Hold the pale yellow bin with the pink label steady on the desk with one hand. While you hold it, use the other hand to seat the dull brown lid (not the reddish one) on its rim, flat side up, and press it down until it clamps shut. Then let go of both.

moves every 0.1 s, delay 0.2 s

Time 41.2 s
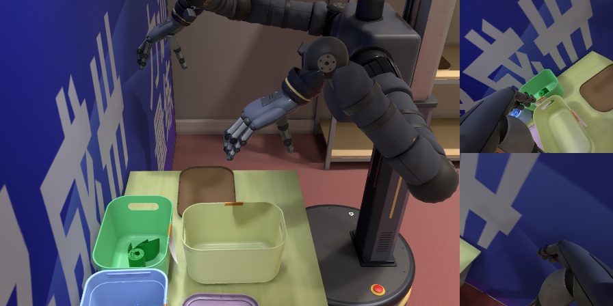C534 R452633559500600500400500498096t515488623i521606624m504606625r487607622l472604602e505613630 L513626443500600500600500502096t515512623i521394624m504394625r487393622l472396602e593632427

hold
Lm500502500
Li498500500m500519499r500511501l500502501
Li496500500m500544485r500542494l502524507
Li495500500m501556462r502564467l506554496
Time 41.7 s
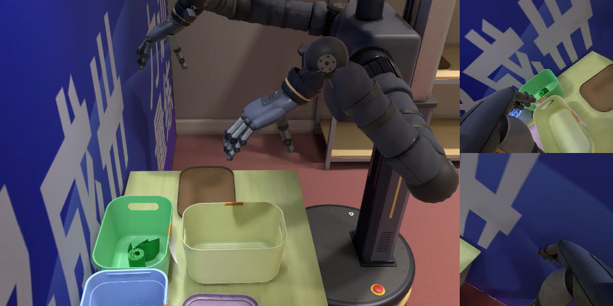C534 R452633559500600500400500498096t515488623i521606624m504606625r487607622l472604602e505613630 L513626443500600500600500502096t515512623i521394624m504398625r487395622l472396602e593632427

Li496500500m502543456r503553448l507562468
Lm502519467r502525453l504539454
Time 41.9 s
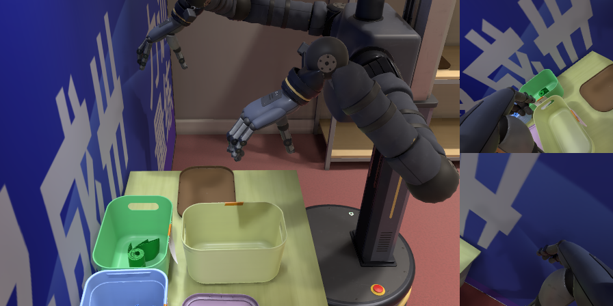C534 R452633559500600500400500498096t515488623i521606624m504606625r487607622l472604602e505613630 L513626443500600500600500502081t515512623i518394624m504437611r488435615l474421609e593632427

Lr501504475l502513464
Lm501501493
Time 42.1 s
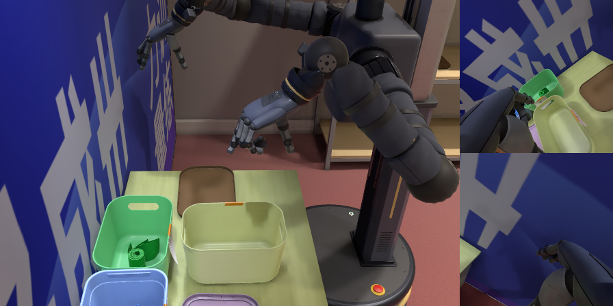C534 R452633559500600500400500498096t515488623i521606624m504606625r487607622l472604602e505613630 L513626443500600500600500502072t515512623i516395624m506456582r490460575l478461578e593632427

Rt500501500i500499500m500499500r500499500 Lt500498500i500501500m500500496r500500498
R505505498500495500500t500503501i500498501r500498500l500499501 L498504501t500499500i500501500r500500498l501500498
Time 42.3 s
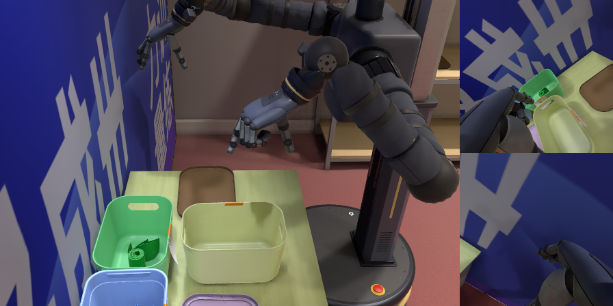C534 R452633559500600500400500498096t515488623i521606624m504606625r487607622l472604602e505613630 L513626443500600500600500502072t515512623i515395624m506456577r490460568l478461564e593632427

R512512494500487499500t500511503i500495502m500497501r500496500l500497502 L495511501501500500500t500496501i500503501
R515517491499482499500t500506501m500499500 L493515502t500501500i499500500l500500498
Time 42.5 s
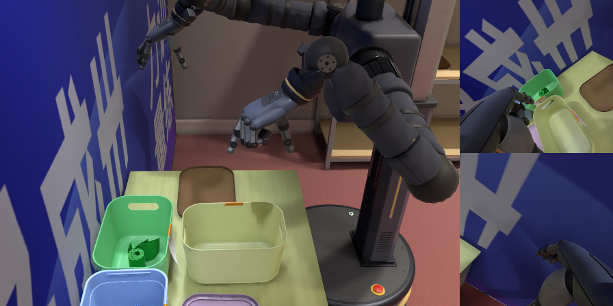C534 R453634558500600500400500495096t515489623i521604625m504606625r487606622l472604602e505614631 L513627443500600500600500502070t515511623i515396624m506456575r490460567l479461563e594632427

R516518490499481499500t500501501i500498501r500499500l500501500 L492516502501499500500t500498501i500503501l500500498
R517517490499480498500t500498499i500499499m500496499r500498500l500498501 L493516502502499501500t500501500i500499500
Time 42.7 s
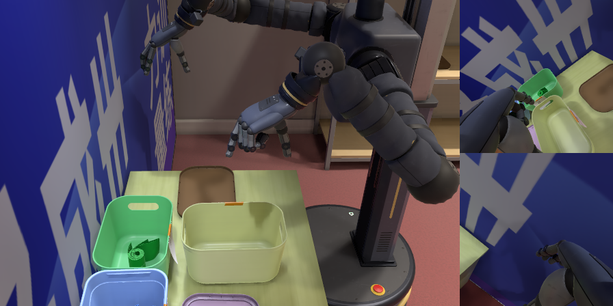C534 R456638556501600500402501482092t515496625i521601626m504604626r488603622l472602604e505618633 L512630443500600501600500502068t515510624i515397624m506456575r490460566l479461562e594633427

R517517489499480498500i500502500m500501500r500496500l500497501 L493516502t500497501i500502501
R516518488499481499500t500513502i500497501m500497501 L493516502501500500500t500499500i500499500l500500499
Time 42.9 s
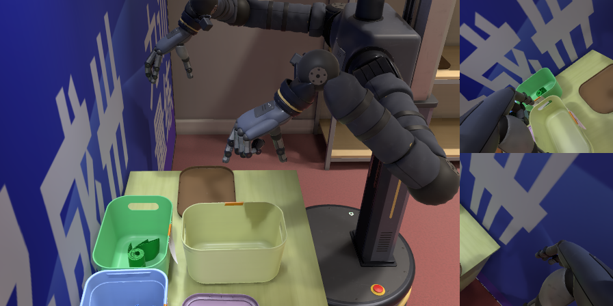C534 R460642554502600499406502467093t515494625i521600626m504604625r488603622l472601604e505621635 L510634444500600502600500503068t515510624i515398625m506456575r490460566l479461561e595635427

R516518488499481499500t500503500i500497500m500495500r500497500l500499501 L492516502501499500500i500501500
R516517488499481499500t500502500i500496500m500496500r500497500l499500500 L492516502502499501500
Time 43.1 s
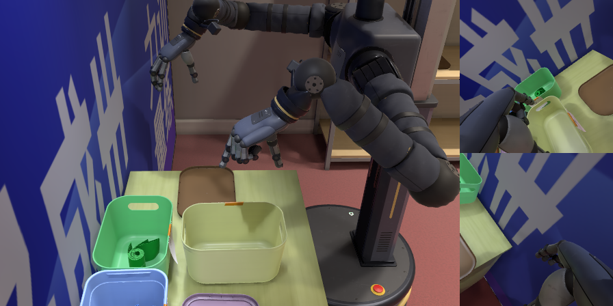C534 R464646551503600499412502453091t515496625i521601626m504604626r488599622l472597606e505625636 L508637444500600503600500503067t515509624i515398625m506456575r490460566l479461560e595635427

R516517488499481498500t500498499i500499499m500496500r500497500l499500500 L493516502t500499500i500501500
R516517487499481498500t500501499i500499498m500495500r500496500l500498501 L493516501501500500500t500499500
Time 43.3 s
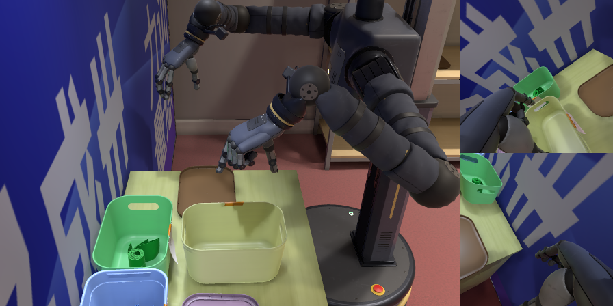C534 R467650549504600499419503441083t515499625i521595627m504599625r488598622l472597606e505628637 L506641445499600504600500503067t515509624i515398625m506456575r490460566l478461560e596636428

R516517486499481499500t500503500i500499498r500496500l501499500e501511499 L493516502501499500500i500502501
R516517486500481499500t500503500m500496500r500496500l501499501 L492516502502499500500
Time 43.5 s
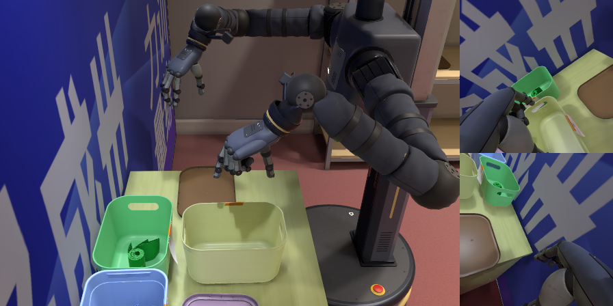C534 R472654545506600499432503427080t515500625i521594627m504596626r488595622l472596607e505631637 L504646445500600505600500504066t515508624i515398625m506456575r490460566l478461560e596637428

R516517486500481499500t500503500i500500499m500496500r500497500l500497501 L493516502t500499500
R516517486499481498500t500503500i500497500m500495500r500497500l500498501 L493516501501500501500
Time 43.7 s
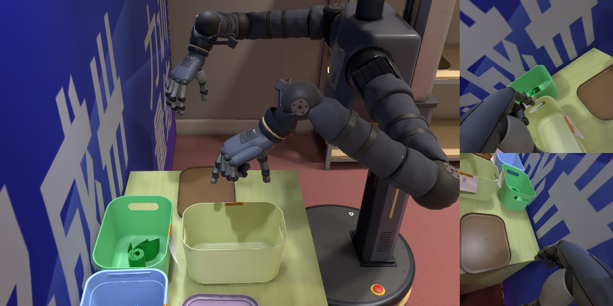C534 R474657543506600500440504420077t515501625i521592626m504594625r488593622l473594607e506633636 L503648446500600507600500504065t515507624i515399625m506456575r490460566l478461560e597637428

R516517486499481498500t500508500i500496500m500498499 L493516502501499501500t500498501i500499500
R516517485499481499500t501522499i500488500m500495499r500498500 L492516502502499500500t500496501i500501500
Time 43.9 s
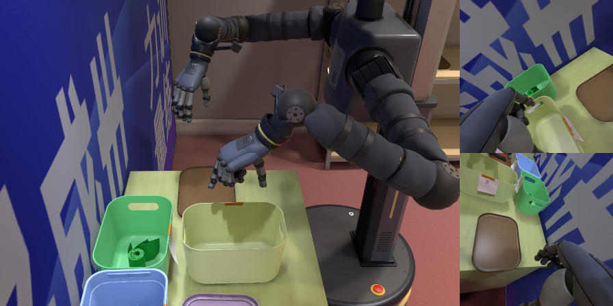C534 R479662539507600501456504410072t515503625i521591626m504591625r488591622l472593608e506636634 L501653446499600508600501504064t515507624i515400626m506456575r490460566l478461560e597637428

R516517484499481499500t500504500i500499500m500498500 L492515502t500491502i500506502m500500498r500499498l501500499
R515517484499481498500t500494500m500500501 L493515502501499501500t500499500i500499500m500500499r500499500l501500500
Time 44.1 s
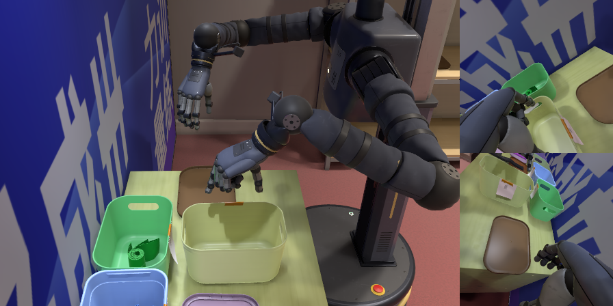C534 R482665536508600501466504406064t515510625i521587626m504590625r488591622l473592608e506639632 L500655447499600509600500505063t515506625i515400626m506456575r490460566l478461560e597637428

R516516483499481498500 L493516502501499501500t500491501i500507501m500500498r500500499l500500499e501498500
R516516483499481499500m500501500 L495512501t500481501i500518502m500500497r500500497l500500497e502495499
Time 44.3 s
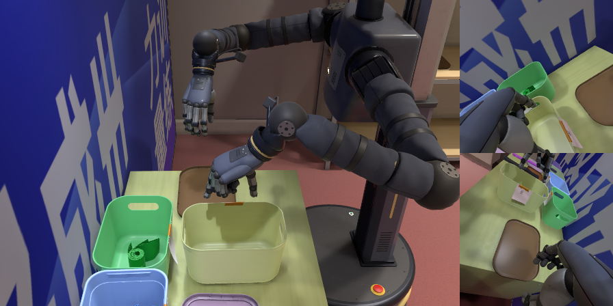C534 R485668532509600502480503402061t515511625i521587626m504588625r488590622l473592608e506642628 L498659447499600509600501506056t515501626i515404627m506456574r490460565l479461559e597637428

R515516483499481499500 Lt501474500i501526502r500500497l501500497e500499500
R515516482500481499500 Lt500510498i500492498m500501502r500500502l500500501
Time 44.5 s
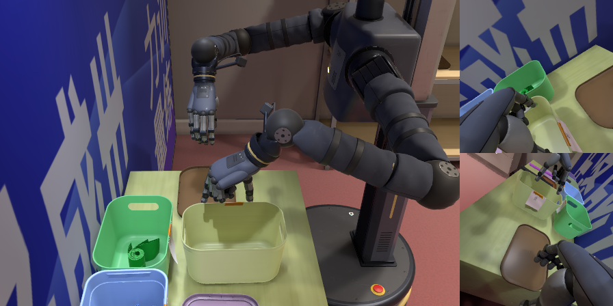C534 R489673527510600502499503400069t515505625i521589626m504589626r488590622l473592608e506644624 L497662447499599510600501506040t515490626i515415628m506456572r490460564l479461558e597636428

R516516481500481499500 Lr500500502l500500502
R516516480499481499500e502501476 L500501500m500500502r500500502
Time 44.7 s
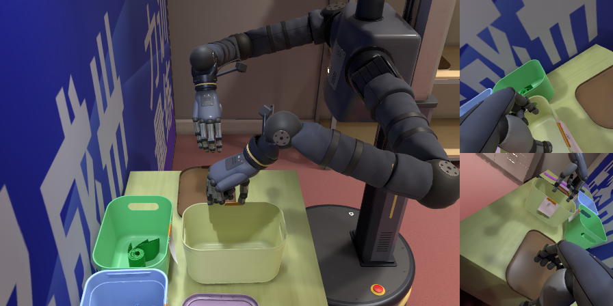C534 R492676524510599504510503401070t515504625i521589626m504589625r488590622l473592608e507645619 L497662447498599510600501506029t516483626i516422628m506456571r490460563l479461557e597636428

R516516480499480499500e501494476 Lm500500501r500500501l500500501
R515516480499481499500e501490474
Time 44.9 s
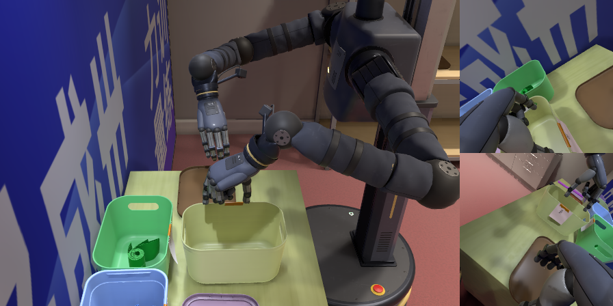C534 R495679520510599505525502403070t515504625i521589626m504589625r488590622l473592608e507646613 L497662447498599510600501506057t515502625i515404626m506457574r490460565l479461559e597637428

R515515480499481499500e502487471
R515515479499481499500e505488469
